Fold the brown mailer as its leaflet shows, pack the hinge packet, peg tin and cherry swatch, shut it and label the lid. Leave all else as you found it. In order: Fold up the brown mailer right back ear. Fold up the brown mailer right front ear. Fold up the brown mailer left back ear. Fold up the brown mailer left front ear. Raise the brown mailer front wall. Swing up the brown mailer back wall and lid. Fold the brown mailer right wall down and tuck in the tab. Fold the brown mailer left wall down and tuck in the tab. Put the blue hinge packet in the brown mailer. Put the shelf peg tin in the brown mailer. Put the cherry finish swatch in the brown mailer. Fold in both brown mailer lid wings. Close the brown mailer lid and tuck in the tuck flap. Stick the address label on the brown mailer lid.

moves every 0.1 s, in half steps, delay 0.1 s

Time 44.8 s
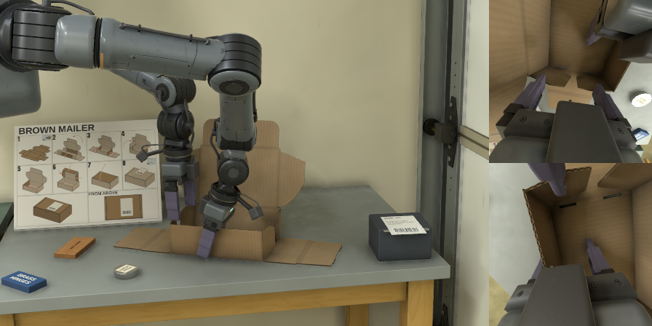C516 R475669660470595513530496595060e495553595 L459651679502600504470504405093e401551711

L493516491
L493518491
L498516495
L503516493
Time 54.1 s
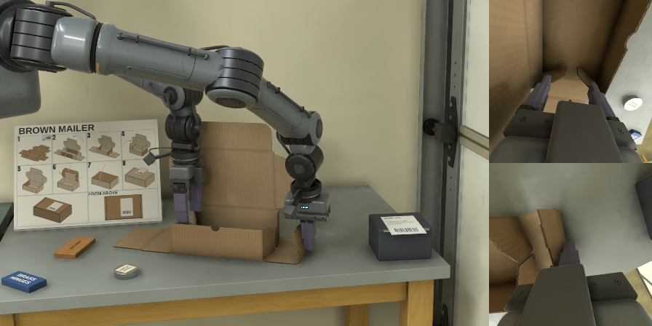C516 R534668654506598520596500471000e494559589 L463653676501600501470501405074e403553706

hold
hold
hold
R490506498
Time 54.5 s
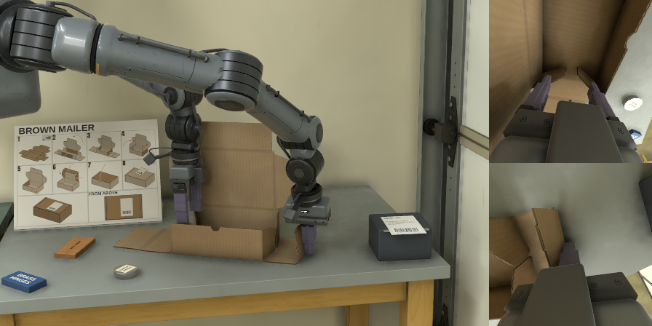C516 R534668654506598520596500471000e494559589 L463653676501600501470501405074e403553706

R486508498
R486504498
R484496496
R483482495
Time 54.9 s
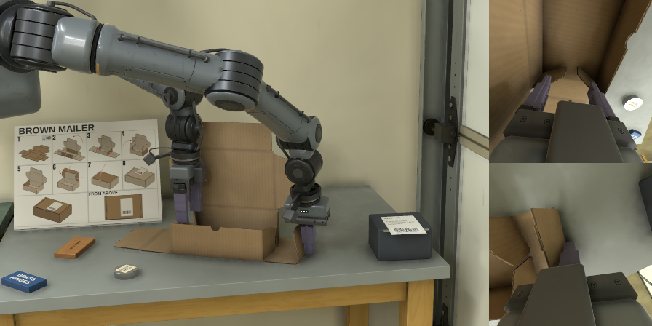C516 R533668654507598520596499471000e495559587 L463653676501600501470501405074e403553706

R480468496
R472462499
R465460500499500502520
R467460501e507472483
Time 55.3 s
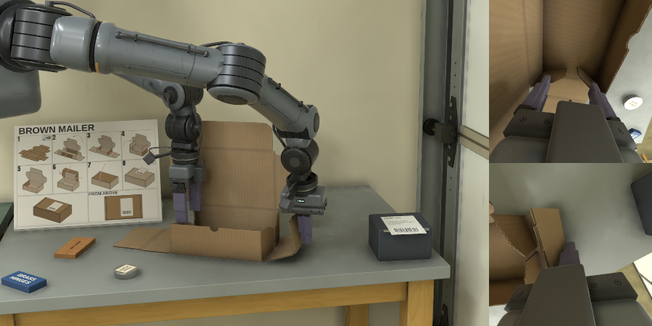C516 R531660654508598520595498470000e496554582 L463652676500600501470501405077e403553706

R471464501500498504540
R477466499
R478462500498500504540
R471468503499500502540
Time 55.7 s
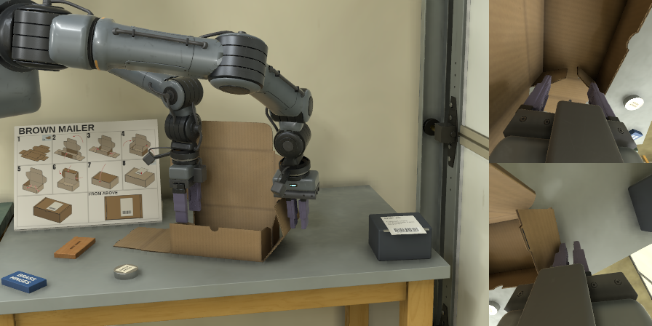C516 R526651655507598520596500471029e497549580 L463653676501600502470502405073e403553706

R467476506500500500531
R457486508
R446494514
R444504515
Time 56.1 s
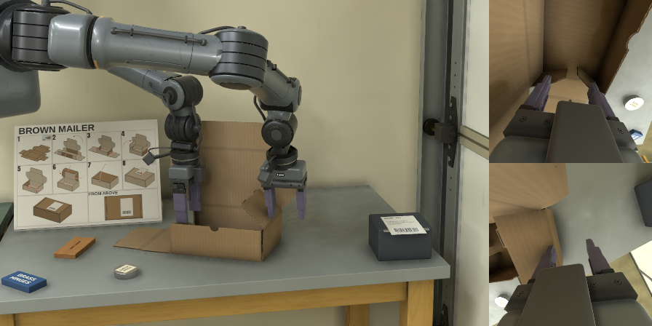C516 R518647657507598520596499470059e497548578 L463653676501600502470502405073e403553706

R445512516501500503500
R455522518509500499500e499510497
R469530522517500496500
R485538520522500494500
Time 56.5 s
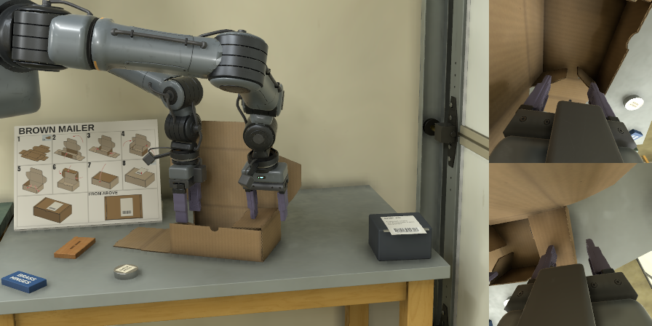C516 R509651661508596526596500471059e497551577 L463653676501600502470502405073e403553706

R498546519522500494500
R506550516520500493500
R510548513521500492460
R512540512523500492460
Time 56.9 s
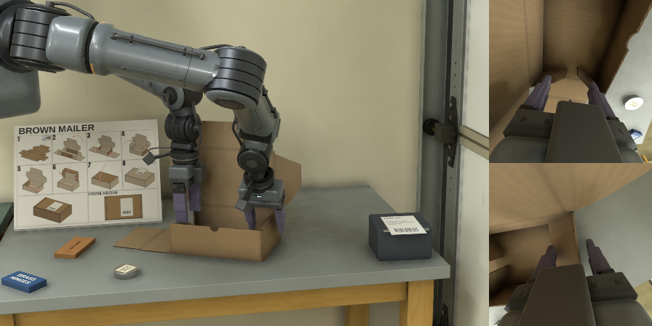C516 R510660666512591541596500471060e495558573 L463653676501600501470501405074e403553706

R513532510520500493460
R510518507512500497500
R507508503505500498460 L493526501
R511502500501502498460
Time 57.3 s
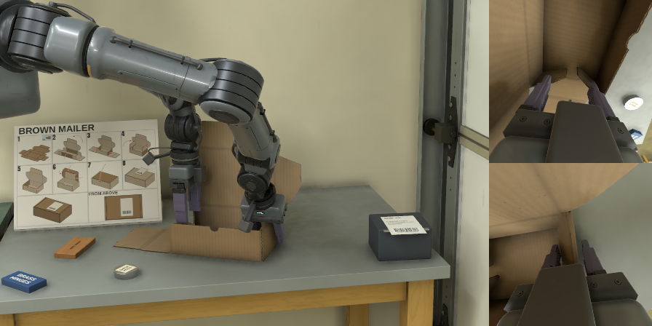C516 R511665667513586549596501472030e494561572 L463653676501600501470501405074e403553706

R516500498499502497470
R504502502
R500500500
R500500500501500498500
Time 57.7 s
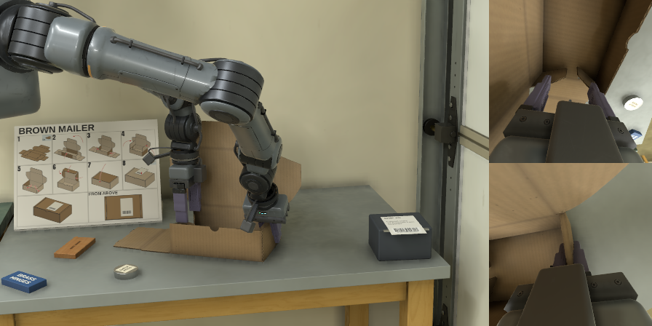C516 R513665667515586549596500470013e494561572 L463653676501600501470501405074e403553706

hold
hold
hold
hold
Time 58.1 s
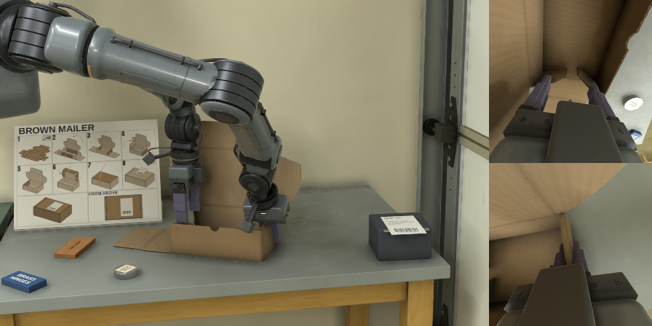C516 R513665667515586549595500470012e494562572 L463653676501600501470501405074e403553706

R497500501
hold
hold
hold
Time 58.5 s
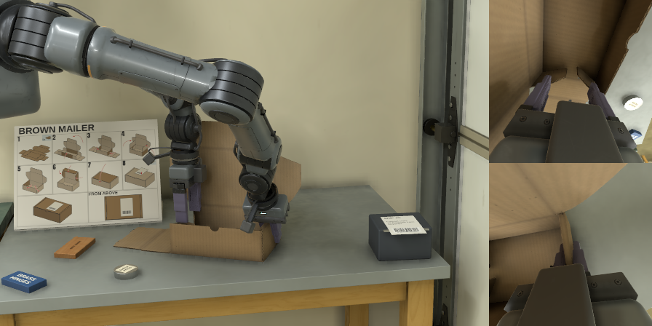C516 R513665667516586549595500470012e494562572 L463653676501600501470501405074e403553706

hold
hold
hold
R496506498500500500508
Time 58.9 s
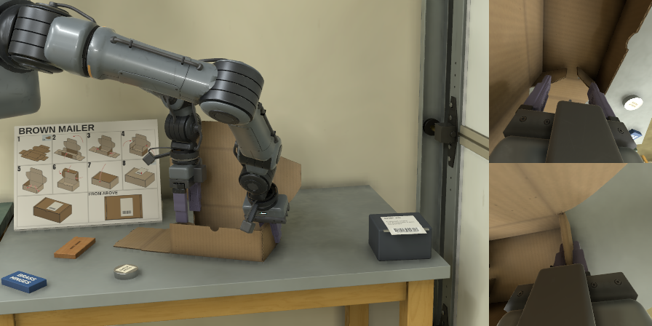C516 R513665667516586549595500470012e494562572 L463653676501600501470501405074e403553706

R494512498
R493522495
R490532493e497510507
R489538491
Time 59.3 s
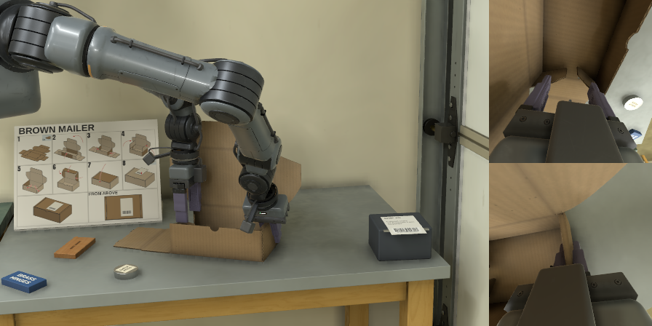C516 R513665667516586549595500470012e494561572 L463653676501600501470501405074e403553706

R487542490500500500510
R485544489499500502508
hold
hold
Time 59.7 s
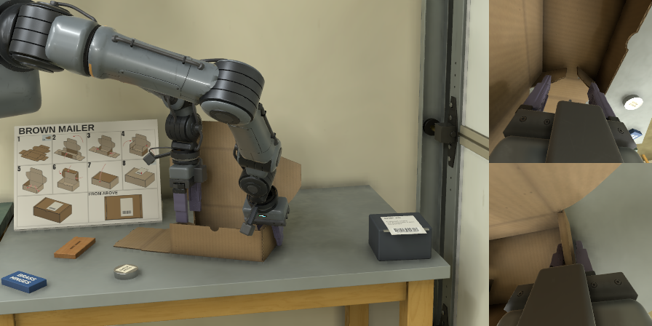C516 R513667667515586548595500470022e494562573 L463653676500600501470501405074e403553706

hold
R489532491503500493500
R491534490501500487505
R492536488500500485500
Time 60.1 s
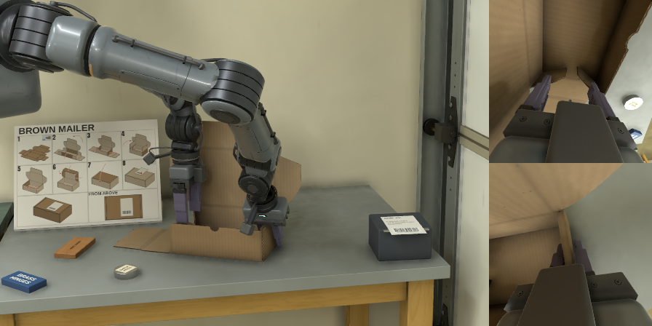C516 R513667667518587547595497470022e494562573 L463653676500600501470501405074e403553706

R492538488500500485500
R492540488501502487500
R490542487
R490542487501504492500
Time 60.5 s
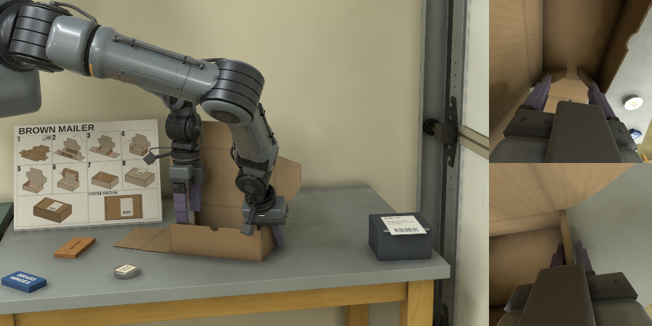C516 R514667667520586546596493472023e494562573 L463653676500600501470501405074e403553706

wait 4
R488542488
R486544487
R484546487
R484548487
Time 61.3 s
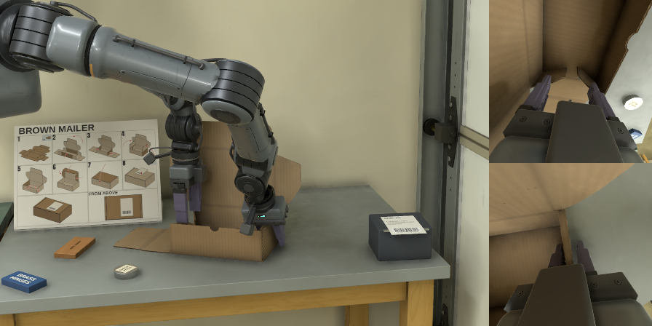C516 R514667666522587544595491471026e494562574 L463653676500600501469501405074e403553706

hold
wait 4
R487540490507502494493
R491534492
R492532492
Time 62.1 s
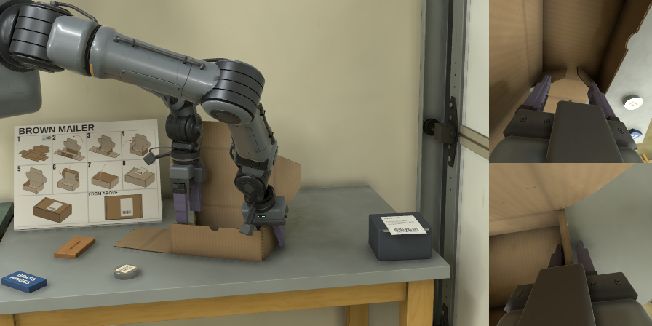C516 R514667666522587544595491471026e494562574 L463653676500600501469501405074e403553706

R492530494
R492532492507502494495
hold
R491538492
R489540491
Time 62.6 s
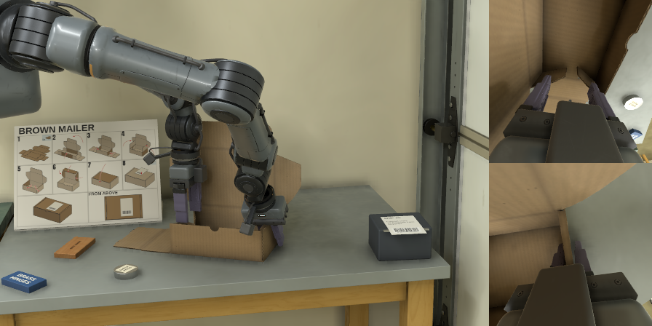C516 R514667666522587544595490471019e494562574 L463653676500600501469501405074e403553706

R487544490
R488548488
hold
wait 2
R488546488505502493500
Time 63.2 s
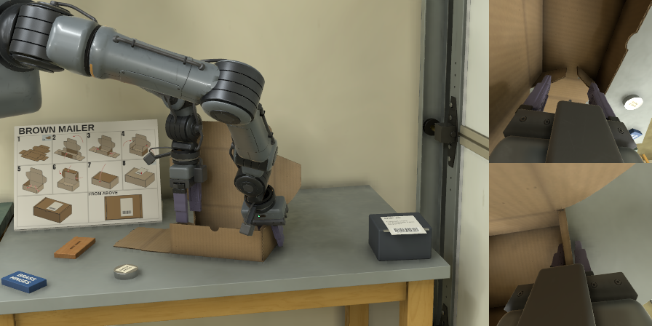C516 R514667666522587544595490471019e494562574 L463653676500600501469501405074e403553706

R489544489506502492500
R489546489506502492500
hold
R488548488
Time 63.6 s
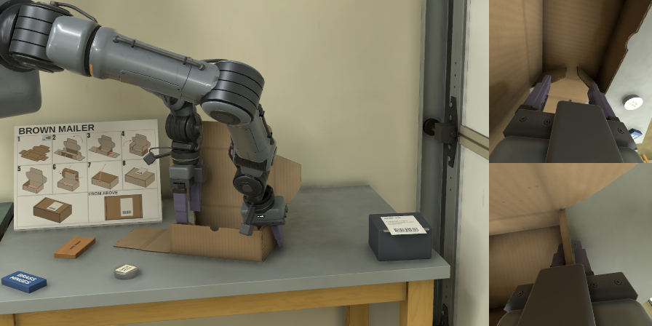C516 R514667666523587543595489471019e494562574 L463653676500600501469501405074e403553706

hold
hold
hold
hold
R483534493510502507481 L497520501
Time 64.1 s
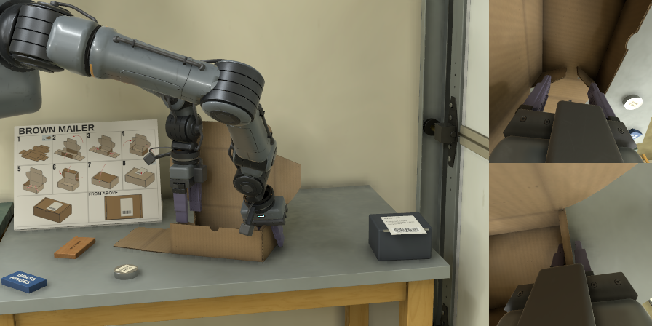C516 R514667666523587544595489471019e494563574 L463653676500600501469501405074e403553706

R482524497514502519500 L503512499505498498460
R484522497513500514500 L505504498503498497460
Re496508494 L507494499503500497460
L505472504503500497460
